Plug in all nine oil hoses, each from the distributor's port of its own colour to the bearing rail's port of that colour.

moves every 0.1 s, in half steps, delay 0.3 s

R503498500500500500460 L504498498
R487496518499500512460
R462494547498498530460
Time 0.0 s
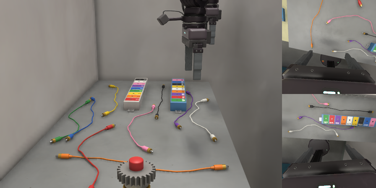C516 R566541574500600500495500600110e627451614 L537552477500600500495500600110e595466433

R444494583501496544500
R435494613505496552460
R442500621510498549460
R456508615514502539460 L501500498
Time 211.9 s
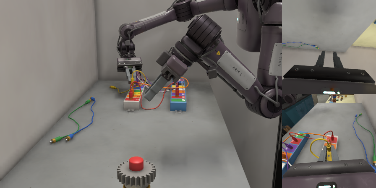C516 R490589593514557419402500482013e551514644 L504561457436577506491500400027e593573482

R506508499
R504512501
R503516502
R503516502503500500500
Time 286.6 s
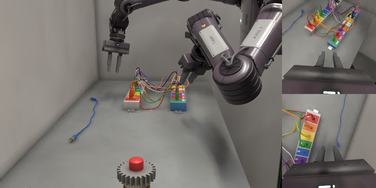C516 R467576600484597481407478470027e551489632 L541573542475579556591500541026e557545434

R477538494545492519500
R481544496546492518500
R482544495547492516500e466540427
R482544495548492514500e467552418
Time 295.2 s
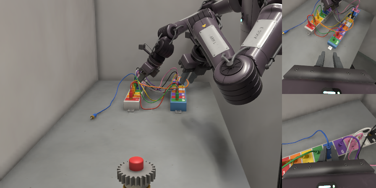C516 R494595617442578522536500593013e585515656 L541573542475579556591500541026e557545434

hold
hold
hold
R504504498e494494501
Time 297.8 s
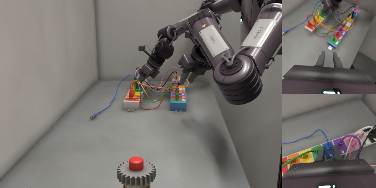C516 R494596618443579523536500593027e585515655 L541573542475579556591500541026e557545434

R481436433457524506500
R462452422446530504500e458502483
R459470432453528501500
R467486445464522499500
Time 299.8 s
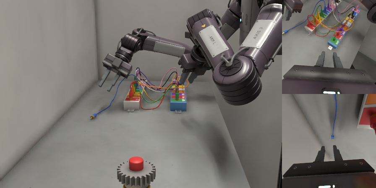C516 R462587557453571448588534467027e567559596 L541573542475579556591500541026e557545434

R494524488480510486500e482486480
R499510494492506494500e488492486
R503502500497502498500e493496493
hold
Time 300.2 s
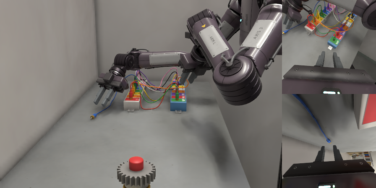C516 R458598552458563435586505449027e564557590 L541573542475579556591500541026e557545434

hold
hold
hold
hold
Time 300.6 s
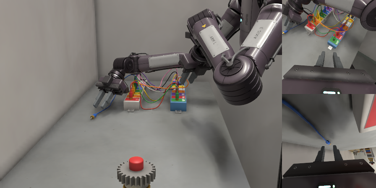C516 R458600551458561433585500447027e563557588 L541573542475579556591500541026e557545434

R503496502
hold
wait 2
R492506487e491492489
R484516474502502501500e486488478
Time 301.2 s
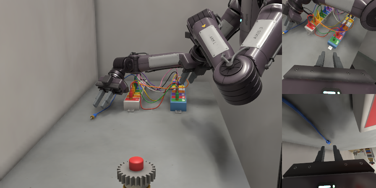C516 R458599552458561433585500447027e563557588 L541573542475579556591500541026e557545434

R483520469e486488475
R485520472500502500500e485488480
R492518480e488490489
R499516492
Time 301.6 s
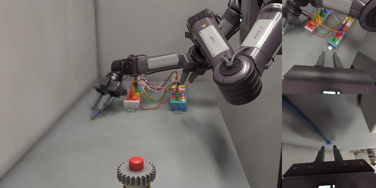C516 R455603547458561433584500447027e561555584 L541573542475579556591500541026e557545434

R501510498
R501504498
hold
hold
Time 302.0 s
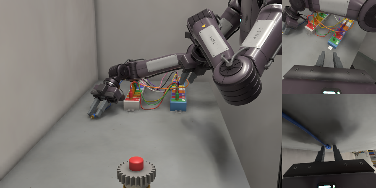C516 R453606545458561433584500446027e560554583 L541573542475579556591500541026e557545434

R503502500
hold
R503502500501500498473
hold
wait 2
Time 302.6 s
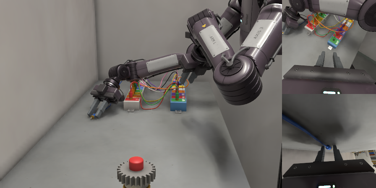C516 R453607544458562434584500446027e559554583 L541573542475579556591500541026e557545434

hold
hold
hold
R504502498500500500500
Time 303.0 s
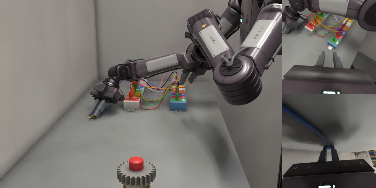C516 R453607545458562434584500446013e559554583 L541573542475579556591500541026e557545434

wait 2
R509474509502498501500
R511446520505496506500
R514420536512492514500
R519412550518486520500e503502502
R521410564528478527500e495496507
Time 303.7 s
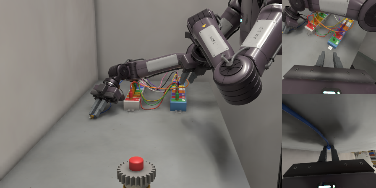C516 R454605545458562434585501447013e560555583 L541573542475579556591500541026e557545434

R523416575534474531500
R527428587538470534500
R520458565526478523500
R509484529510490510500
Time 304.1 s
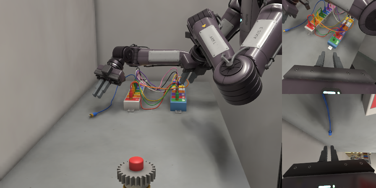C516 R457585557454565440588525460000e562556583 L541573542475579556591500541026e557545434

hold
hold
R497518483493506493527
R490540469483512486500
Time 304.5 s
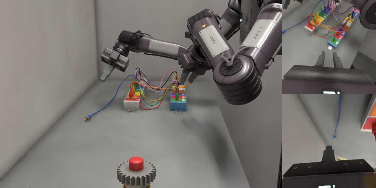C516 R460577568452568444587542476000e561556588 L541573542475579556591500541026e557545434

R485558455476516478500
R484564450471520475500
R484562450472520473500
R485556455476518476500
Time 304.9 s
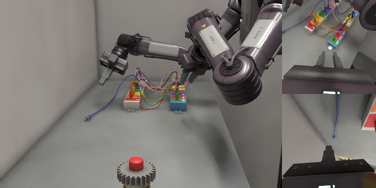C516 R459582564453567442588535470000e562556586 L541573542475579556591500541026e557545434

R489540468481514479500
R496526478486510485500
R498512489493506493500
hold
